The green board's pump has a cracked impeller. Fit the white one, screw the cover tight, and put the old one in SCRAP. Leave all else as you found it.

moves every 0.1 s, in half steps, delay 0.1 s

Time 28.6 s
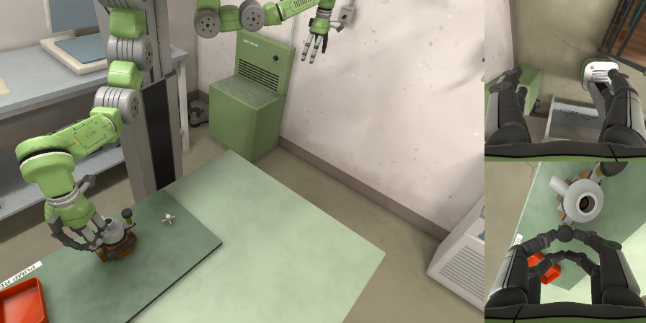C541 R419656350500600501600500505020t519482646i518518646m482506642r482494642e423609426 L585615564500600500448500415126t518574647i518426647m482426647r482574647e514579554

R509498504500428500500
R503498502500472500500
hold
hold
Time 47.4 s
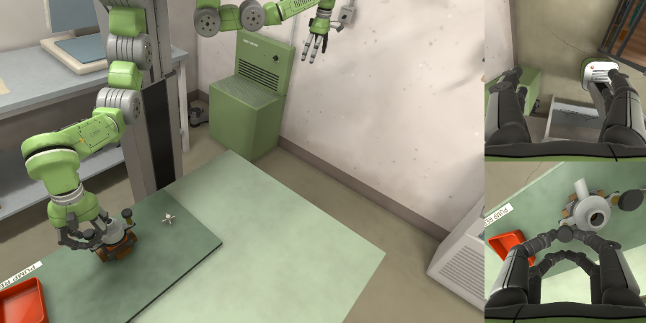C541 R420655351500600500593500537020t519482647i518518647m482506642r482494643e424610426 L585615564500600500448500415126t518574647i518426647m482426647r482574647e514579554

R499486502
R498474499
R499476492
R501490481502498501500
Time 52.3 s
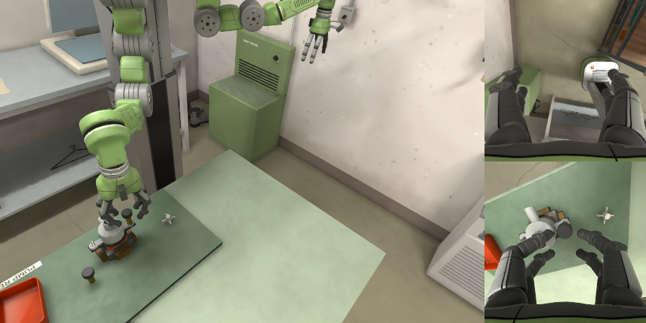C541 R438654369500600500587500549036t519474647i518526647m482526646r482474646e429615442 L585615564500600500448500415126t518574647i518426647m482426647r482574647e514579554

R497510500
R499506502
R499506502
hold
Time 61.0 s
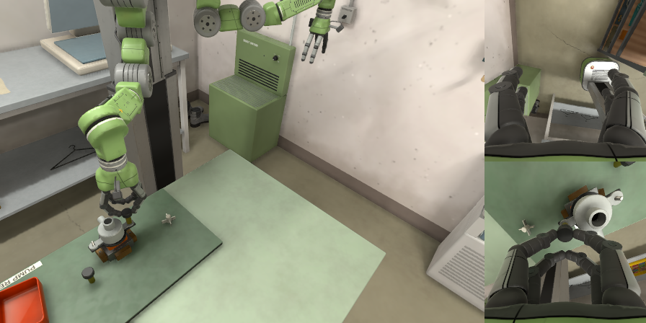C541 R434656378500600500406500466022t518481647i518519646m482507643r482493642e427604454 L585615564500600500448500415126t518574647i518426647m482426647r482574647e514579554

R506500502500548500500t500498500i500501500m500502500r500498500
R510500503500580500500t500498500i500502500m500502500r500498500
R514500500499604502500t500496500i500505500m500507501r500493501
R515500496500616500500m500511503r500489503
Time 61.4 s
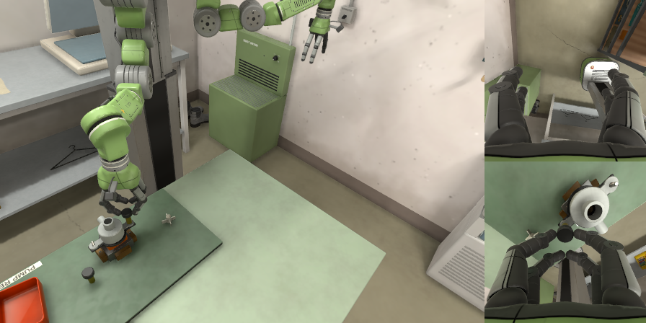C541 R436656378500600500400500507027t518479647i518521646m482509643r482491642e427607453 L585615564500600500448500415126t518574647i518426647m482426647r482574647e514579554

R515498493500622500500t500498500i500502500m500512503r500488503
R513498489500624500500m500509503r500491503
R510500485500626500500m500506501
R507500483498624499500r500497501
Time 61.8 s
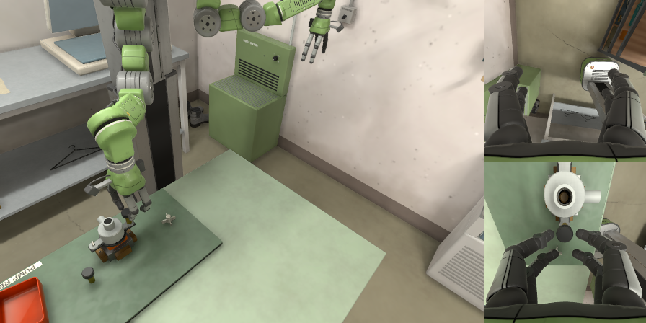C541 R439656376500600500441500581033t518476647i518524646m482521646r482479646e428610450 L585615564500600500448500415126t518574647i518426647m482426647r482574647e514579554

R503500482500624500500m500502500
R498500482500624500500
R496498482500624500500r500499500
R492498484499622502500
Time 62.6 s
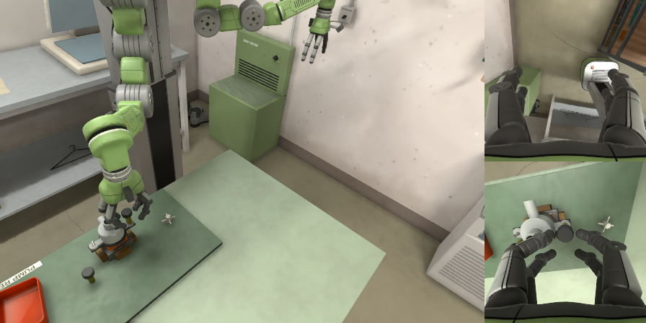C541 R438656370500600500585500553033t518476647i518524646m482523646r482476646e429616443 L585615564500600500448500415126t518574647i518426647m482426647r482574647e514579554

hold
R499498502
Rt500503500i500498500m500498500r500503500
R498498503498496499500t500509500i500492500m500493500r500508500
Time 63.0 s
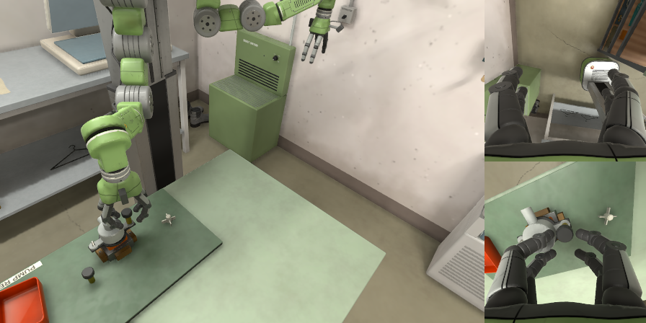C541 R438656369500600500587500549032t518476647i518524646m482523646r482476646e429616442 L585615564500600500448500415126t518574647i518426647m482426647r482574647e514579554

R498500503498494499500t500504500i500497500m500498500r500502500
R499500502500494500500t500504498i500493498m500493498r500507498
R500500503500488500500t500508496i500487495m500488496r500512495
R504500505500462500500t500513494i500481492m500482493r500518492
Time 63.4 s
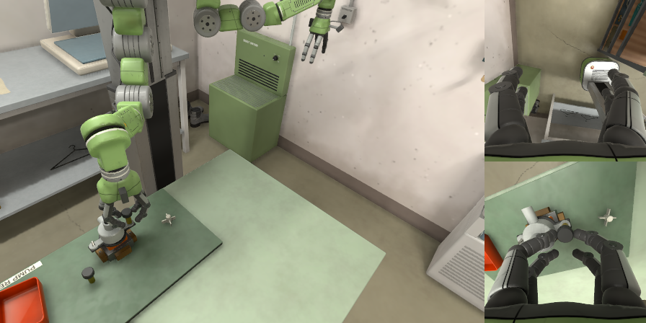C541 R438656370500600500585500552023t518481646i518519646m482517645r482483646e429616443 L585615564500600500448500415126t518574647i518426647m482426647r482574647e514579554

R507498507500432500500i500483493r500514494
R508498513500404500500t500514495i500482493
R507498517500386500500r500506499
R503496520500378500500m500494498
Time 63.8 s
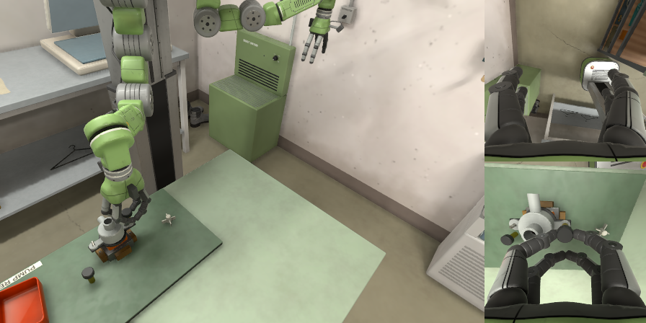C541 R439656371500600500547500588021t518482646i518518645m482506641r482494641e429614446 L585615564500600500448500415126t518574647i518426647m482426647r482574647e514579554

R501496520500376500500
R496498519500376500500
R492498519500374500500
R487498518500376500500
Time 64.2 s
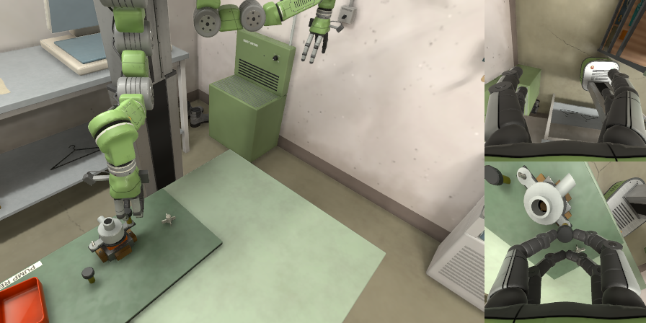C541 R440656375500600500461500592020t519482646i518518646m482507642r482495642e428611450 L585615564500600500448500415126t518574647i518426647m482426647r482574647e514579554

R484498516500376500500
R482498512500376500500
R480498508500376500500
R479496505500378500500
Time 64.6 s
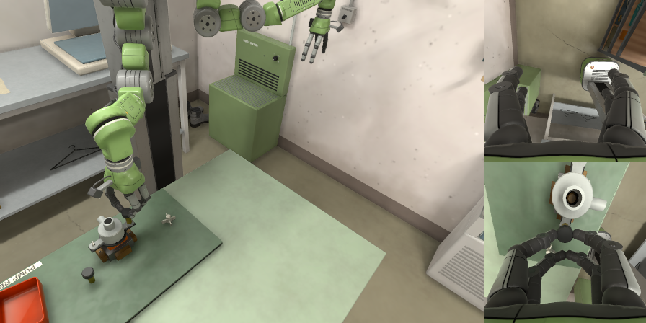C541 R437656378501600500404501527020t519482646i518518646m482507642r482495642e427607453 L585615564500600500448500415126t518574647i518426647m482426647r482574647e514579554

R480496501500388500500
R487498498500428500500
R493498500499472502500
hold
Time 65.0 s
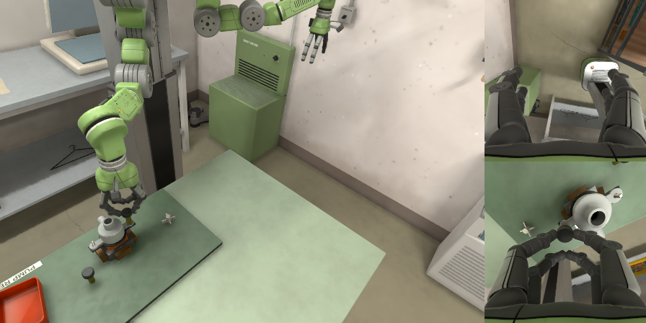C541 R434656378501600500407501464020t519482646i518518646m482507642r482495642e427604454 L585615564500600500448500415126t518574647i518426647m482426647r482574647e514579554

R499498502
Rt500510497i500486495m500495498r500504498
R499498502500502500500t500503499i500495498m500498499r500501499
R499498502500506500500t500499500i500501500m500501500r500499500
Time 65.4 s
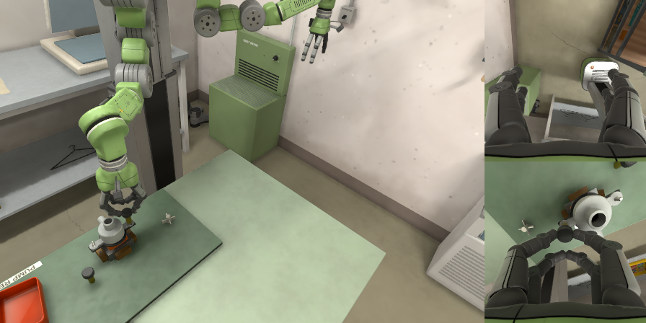C541 R434656378500600500407500464021t519481646i518518646m482507642r482494642e427604454 L585615564500600500448500415126t518574647i518426647m482426647r482574647e514579554

R499498502500510500500t500499500i500501500r500499500
R500498503498518499500t500498500i500502500m500502500r500498500
R505498503498546499500t500498500i500502500m500502500r500498500
R510500503500578500500t500496499i500504499m500504500r500496500
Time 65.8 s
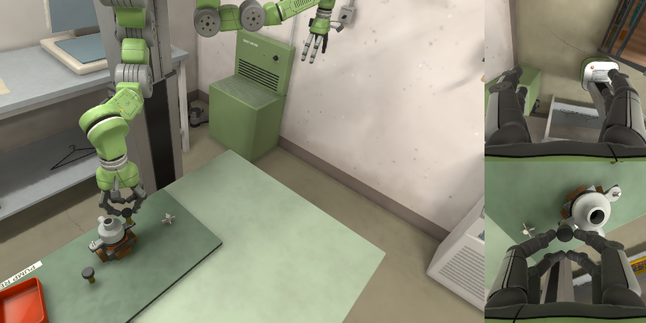C541 R435656378500600499402500481027t519479646i518521646m482509642r482492642e427605454 L585615564500600500448500415126t518574647i518426647m482426647r482574647e514579554

R514500498500604500500t500498500i500503500m500506501r500495501
R516500494501618498500i500501501m500510503r500489503
R516498492500624500500i500500501m500510503r500489503
R513498489500624500500m500508503r500490503
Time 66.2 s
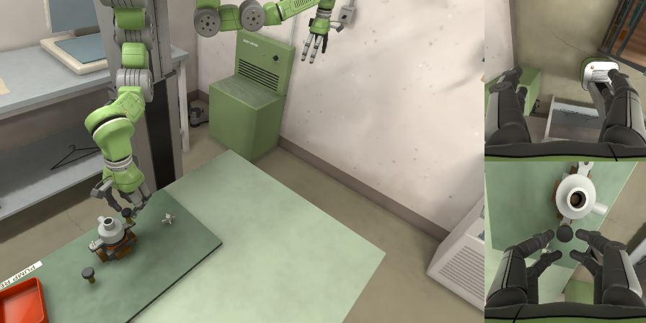C541 R438656377500600500418500557031t519477646i518523646m482518645r482483645e428609452 L585615564500600500448500415126t518574647i518426647m482426647r482574647e514579554

R509500487500624500500t500499500i500501500m500505502
R506500485500624500500m500503501
R504500483498624499500
R498498482498624499500r500499500
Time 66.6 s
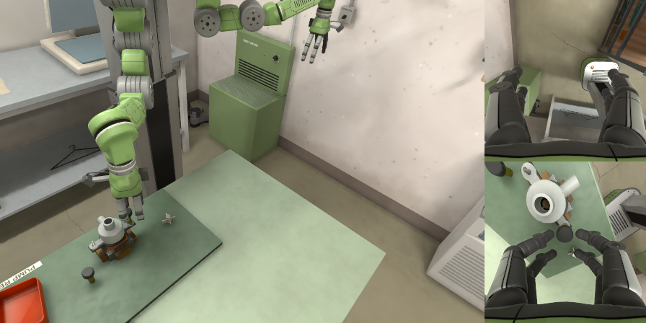C541 R440656374500600500493500600033t519476646i518524647m482523647r482477646e428612448 L585615564500600500448500415126t518574647i518426647m482426647r482574647e514579554

R494498481500624500500m500501500
R490498483500622500500
R489500487500614500500
R489500492500598500500
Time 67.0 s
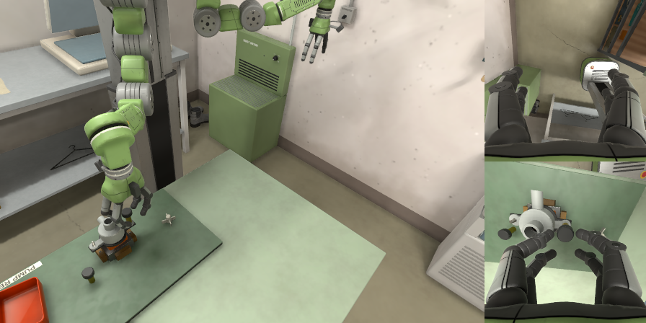C541 R439656370500600500571500570033t519476646i518524647m482524647r482477646e429615444 L585615564500600500448500415126t518574647i518426647m482426647r482574647e514579554

R491500496500560500500
hold
hold
hold
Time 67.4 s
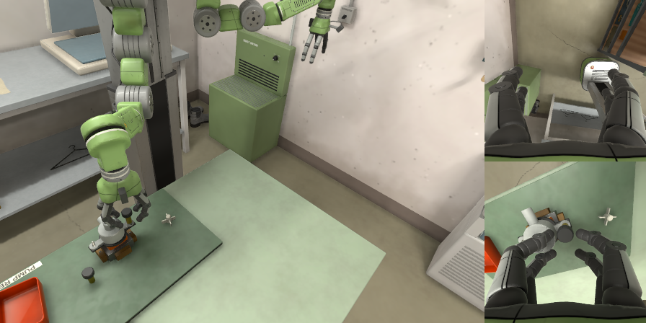C541 R438656370500600500587500549033t519476646i518524647m482524647r482477646e429616443 L585615564500600500448500415126t518574647i518426647m482426647r482574647e514579554

Rt500505500i500495500m500494500r500505500
R500498500501496498500t500511500i500489500m500489500r500510500
R500498500501494498500t500502499i500496499m500496499r500504499
R499498502498488499500t500506498i500490497m500491497r500509497
R504500505498462499500t500511495i500483493m500486493r500514494
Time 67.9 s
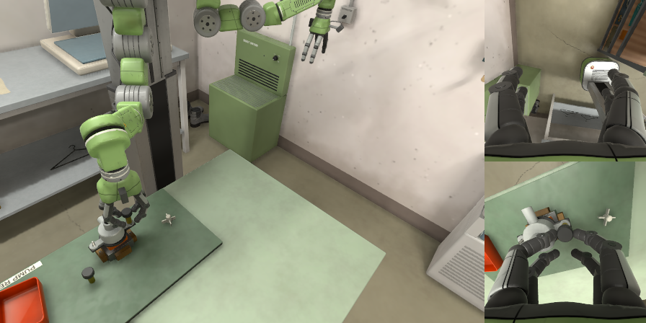C541 R438656370500600500586499551024t519480646i518520647m482517646r482483646e429616443 L585615564500600500448500415126t518574647i518426647m482426647r482574647e514579554

R506498509500430500500t500513495i500481492m500484493r500516493
R508498513500402500500t500514495i500480492m500488495r500512495
R507498517500386500500
R503498520500378500500i500480492m500493498r500507498
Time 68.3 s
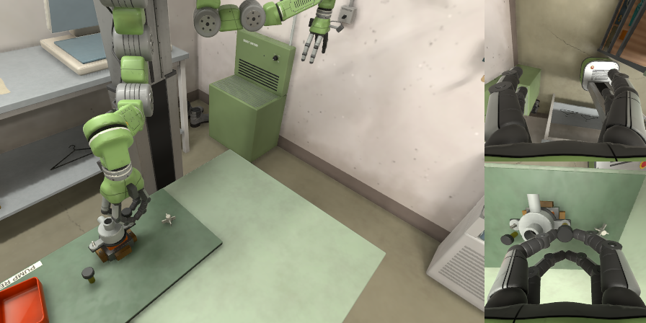C541 R439656371501600500547500588021t519482646i518518646m482506641r482494641e429614445 L585615564500600500448500415126t518574647i518426647m482426647r482574647e514579554

R501498520500376500500
R496498519500376500500
R492498519500376500500
R487498518500376500500
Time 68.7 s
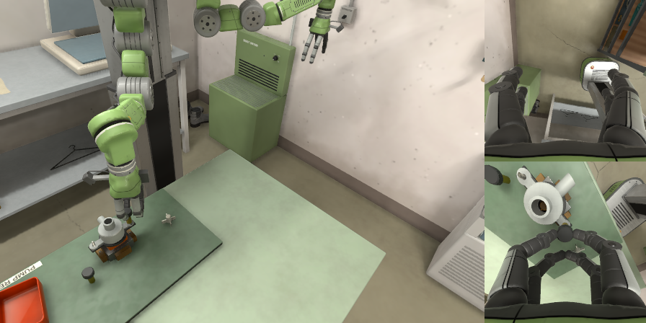C541 R440656375500600500461500592021t519482646i518518646m482506642r482494642e428611450 L585615564500600500448500415126t518574647i518426647m482426647r482574647e514579554

R485498514500376500500
R482498512500376500500
R480498508500376500500
R479498502500378500500
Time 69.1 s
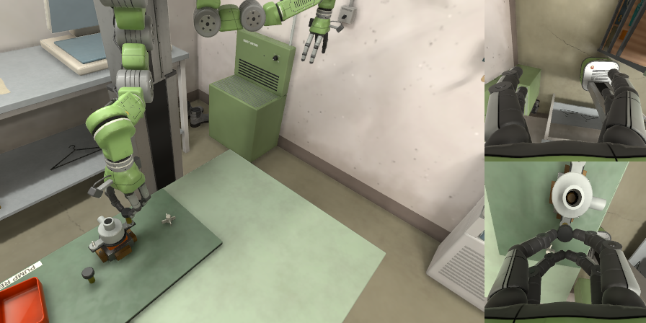C541 R437656378500600500404500528021t519482646i518518646m482506642r482494642e427607453 L585615564500600500448500415126t518574647i518426647m482426647r482574647e514579554

R481498499500388500500
R488498499500430500500
R493498500500472500500
hold
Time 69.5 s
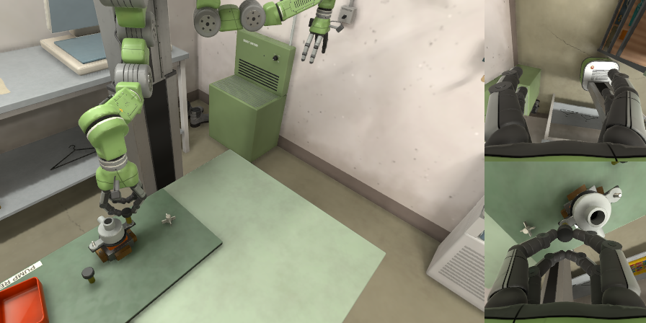C541 R434656378500600500406500465021t519482646i518518646m482506642r482494642e427604454 L585615564500600500448500415126t518574647i518426647m482426647r482574647e514579554

hold
R499498502498504499500t500510497i500485495m500495498r500505498
R499498502498506499500t500503499i500495498m500498499r500502499
R499498502500510500500t500499500i500501500m500501500r500499500
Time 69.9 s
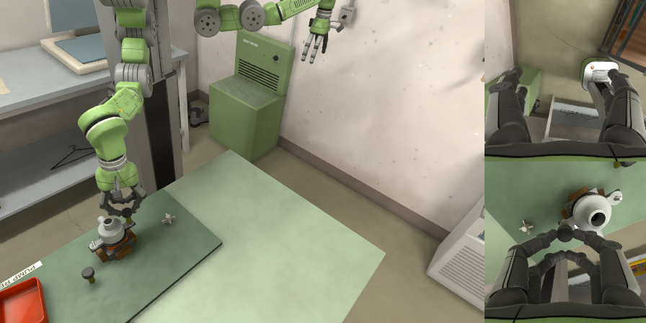C541 R434656378501600500406500465021t519482646i518518646m482506642r482494643e427604454 L585615564500600500448500415126t518574647i518426647m482426647r482574647e514579554

R502500501500518500500t500499500i500501500m500501500r500499500
R506500502500546500500t500499500i500502500m500502500r500498500
R510500503500578500500t500498500i500502500m500502500r500498500
R514498500500604500500t500495500i500505500m500507501r500493501
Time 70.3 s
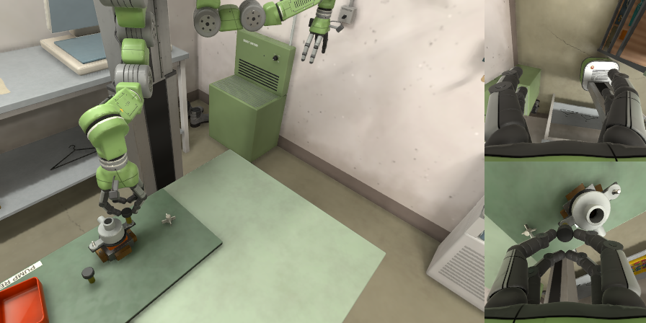C541 R435656378500600500401500488025t519480647i518521647m482508643r482492643e427606454 L585615564500600500448500415126t518574647i518426647m482426647r482574647e514579554

R517500497500618500500t500495500i500503500m500512503r500488503
R516500492500624500500t500498500m500512503r500488503
R513500489500624500500m500509502r500491502
R510498485500624500500m500506501r500495501
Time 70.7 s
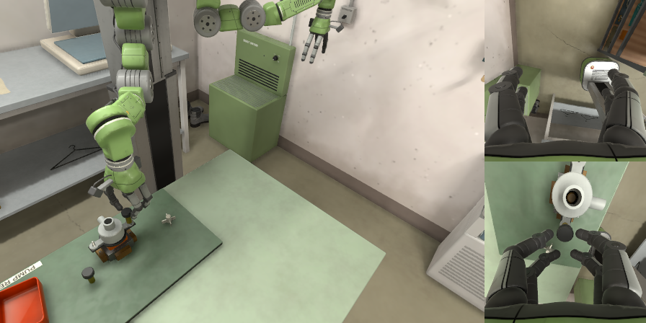C541 R438656377500600500425500566033t519475647i518524647m482519645r482480646e428610451 L585615564500600500448500415126t518574647i518426647m482426647r482574647e514579554

R507500483500624500500r500497501
R503500482498624499500m500502501
R498498482498624499500
R493498483501624498500
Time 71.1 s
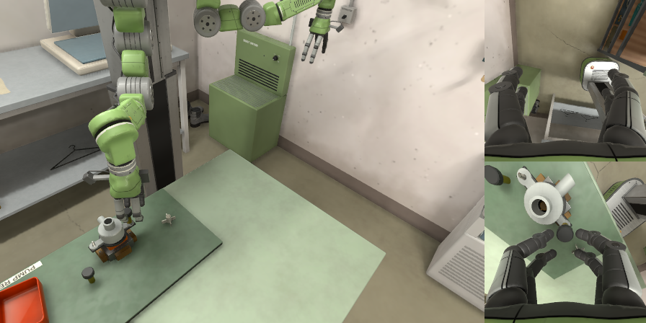C541 R440656373500600499504501600033t519476647i518524647m482524646r482477647e429613447 L585615564500600500448500415126t518574647i518426647m482426647r482574647e514579554

R490500483501622498500
R488500486500614500500
R487500491500598500500
R491498496500560500500
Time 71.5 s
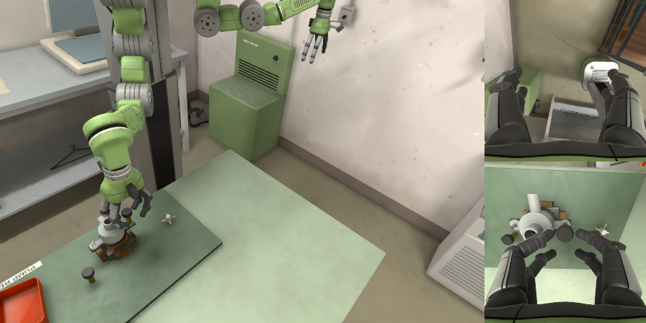C541 R438656370500600500577500563033t519476647i518524647m482524647r482476647e429616443 L585615564500600500448500415126t518574647i518426647m482426647r482574647e514579554

R496498499500524500500
hold
hold
R500500503500496500500t499503500i500497500m500497500r500503500
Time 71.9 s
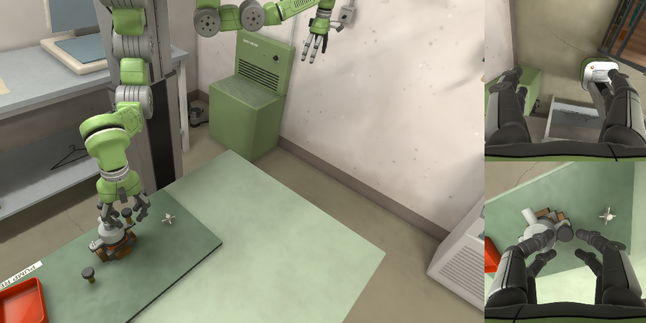C541 R438656370500600500588500548033t519476647i518524647m482524647r482476647e429616443 L585615564500600500448500415126t518574647i518426647m482426647r482574647e514579554

R500500503500494500500t499508500i500492500m500491500r500508500
R499500502500494500500t500502500i500498500m500498500r500502500
R499498502500488500500t500506498i500491497m500491497r500509497
R504498505500462500500t500510496i500486494m500486494r500514494
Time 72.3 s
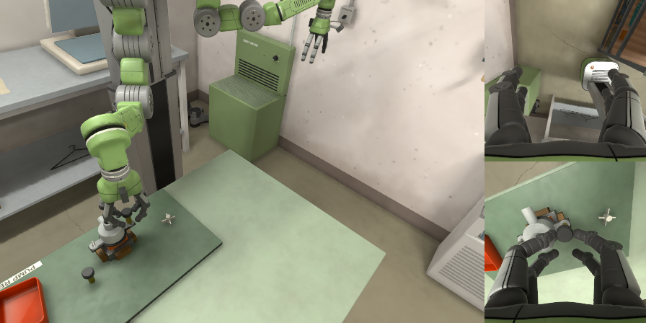C541 R438656370500600500586500551025t518480647i518520647m482519647r482481647e429616443 L585615564500600500448500415126t518574647i518426647m482426647r482574647e514579554

R506498509500430500500t500513495i500481493m500482493r500518493
R508498513500402500500i500482493m500488495
R507498517500386500500t500514495i500481493m500492497r500508497
R505498521500378500500
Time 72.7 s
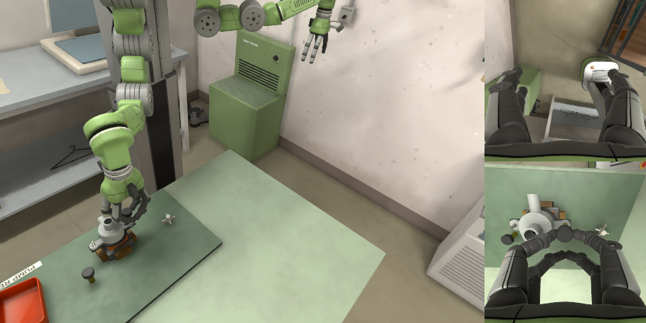C541 R439656371500600500547500588021t518482646i518518646m482506642r482494642e429614446 L585615564500600500448500415126t518574647i518426647m482426647r482574647e514579554

R501498520500376500500
R496498519500376500500
R492498519500376500500
R487500518500376500500
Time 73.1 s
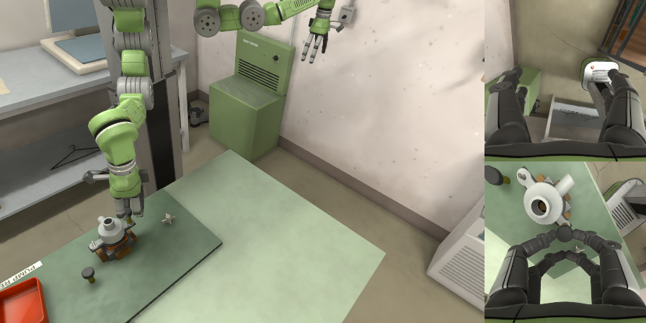C541 R440656375500600500461500592020t519482646i518518646m482506642r482494642e428611450 L585615564500600500448500415126t518574647i518426647m482426647r482574647e514579554

R485500514500376500500
R482500512502376501500
R480500508502376501500
R480500503500378500500
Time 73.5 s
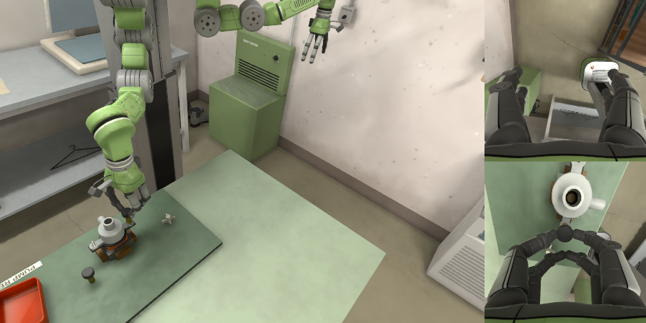C541 R437656378500600500404500528020t519482646i518518646m482506642r482494642e427607453 L585615564500600500448500415126t518574647i518426647m482426647r482574647e514579554

R482500502501388498500
R488500499500428500500
R494500501500472500500
hold
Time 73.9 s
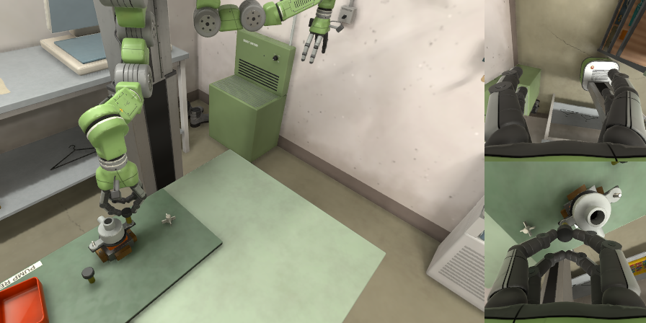C541 R434656378500600500407500464020t519482646i518518646m482506642r482494642e427604454 L585615564500600500448500415126t518574647i518426647m482426647r482574647e514579554

R499500502
Rt500510497i500485495m500495498r500505498
R499500502500502500500t500503499i500495498m500498499r500502499
R499500502500504500500t500499500i500501500m500501500r500499500
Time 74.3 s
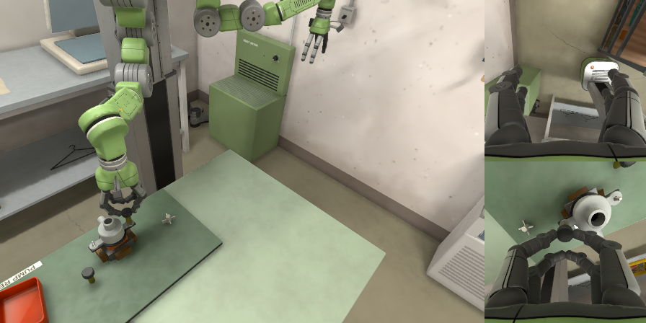C541 R434656378500600500407500464021t519482646i518518646m482506642r482494642e427604454 L585615564500600500448500415126t518574647i518426647m482426647r482574647e514579554

R500500503500508500500t500499500i500501500m500501500r500499500
R500500503500518500500t500498500i500501500m500502500r500498500
R505500503500548500500t500498500i500502500m500502500r500498500
R510500503500580500500t500496500i500504500m500507501r500493501
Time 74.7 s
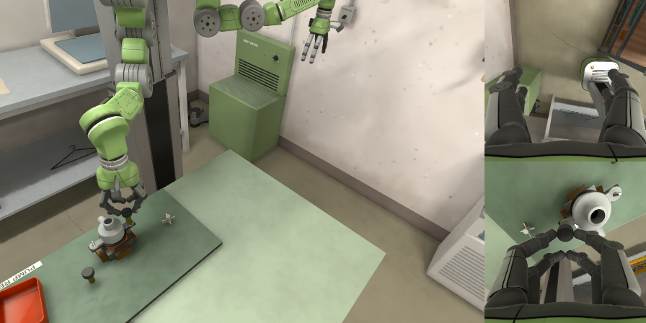C541 R435656378500600500402500481026t519479646i518521646m482508642r482492642e427605454 L585615564500600500448500415126t518574647i518426647m482426647r482574647e514579554

R516498499500604500500i500504500m500511503r500489503
R516498494500616500500i500502500m500512503r500488503
R516498492500624500500m500509503r500491503
R513500489498624499500m500506502r500494502
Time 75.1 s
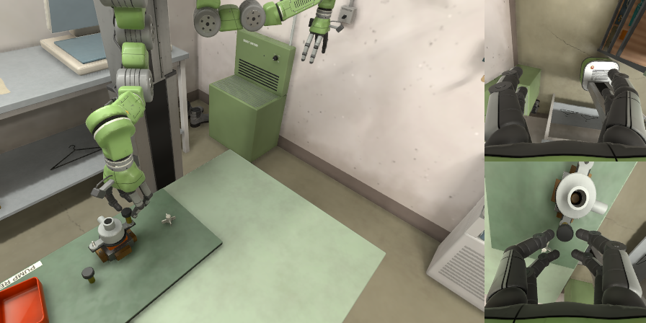C541 R438656377500600500418500557032t519476646i518524646m482520645r482480645e428609452 L585615564500600500448500415126t518574647i518426647m482426647r482574647e514579554

R510500485498624499500
R507500483500624500500
R503498482500624500500m500501500r500499500
R498498482500624500500
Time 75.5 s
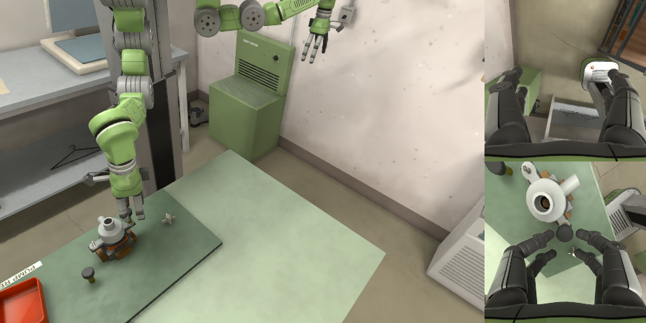C541 R440656374500600500493500600032t519476646i518524646m482523647r482477647e429612448 L585615564500600500448500415126t518574647i518426647m482426647r482574647e514579554

R493500483500624500500
R490500483500622500500
R488500486500614500500
R489498492500598500500
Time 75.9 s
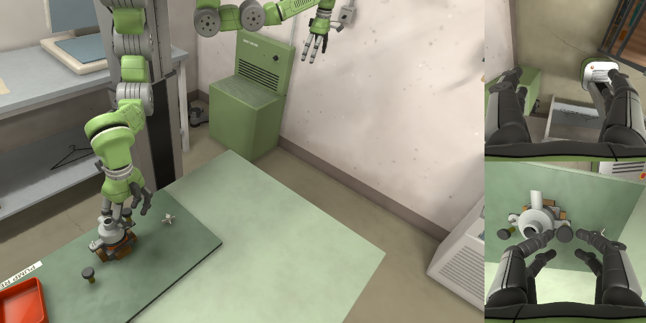C541 R439656370500600500571500570032t519476646i518524646m482524647r482476646e429615443 L585615564500600500448500415126t518574647i518426647m482426647r482574647e514579554

R491498496499560502500
R496500499500524500500
hold
hold
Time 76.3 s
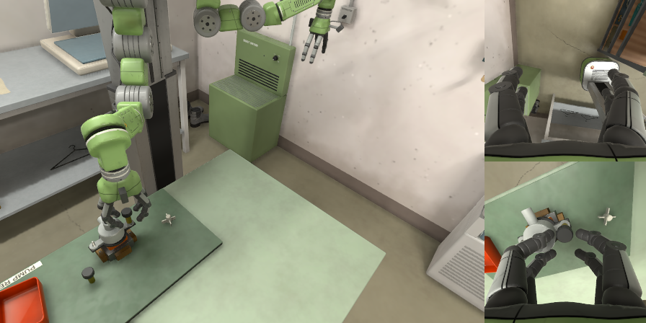C541 R438656370500600500588500548032t519476646i518524646m482524647r482476646e429616443 L585615564500600500448500415126t518574647i518426647m482426647r482574647e514579554

R499498502498496499500t500502500i500497500m500497500r500503500
R499498502497494500500t500508500i500492500m500492500r500508500
R497498500499494502500t500504500i500497500m500498500r500502500
R499500502500488500500t500505499i500493498m500493498r500507498
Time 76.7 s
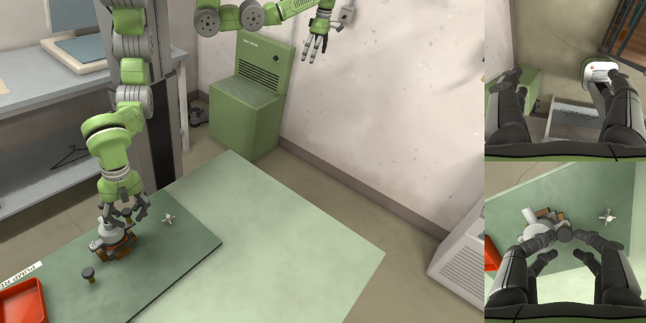C541 R438656370500600499586501551024t519481647i518520647m482519647r482481647e429616443 L585615564500600500448500415126t518574647i518426647m482426647r482574647e514579554

R504500505501462498500t500508497i500487495m500487495r500512495
R507500507500430500500t500512495i500480492m500481493r500518493
R508498513500402500500m500486494
R507498517500386500500t500514495i500480493m500491497r500510497
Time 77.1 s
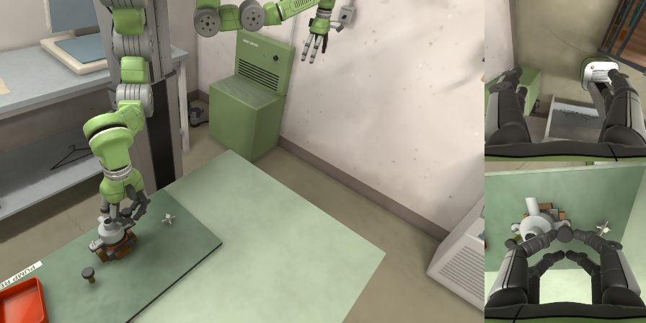C541 R439656371500600500555500583021t519482646i518518646m482506642r482493642e429615445 L585615564500600500448500415126t518574647i518426647m482426647r482574647e514579554

R504498518500378500500
R501498520500376500500r500507497
R496498519500376500500
R493498520500376500500
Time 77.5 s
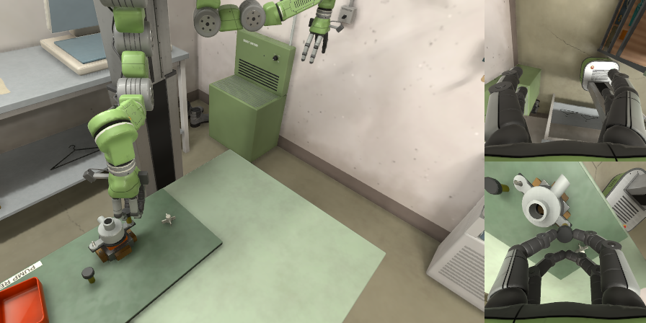C541 R440656375500600499471501596020t519482646i518518646m482506643r482494642e428612449 L585615564500600500448500415126t518574647i518426647m482426647r482574647e514579554

R489498519500376500500
R485498514502376501500
R482498512502376501500
R481498509500376500500
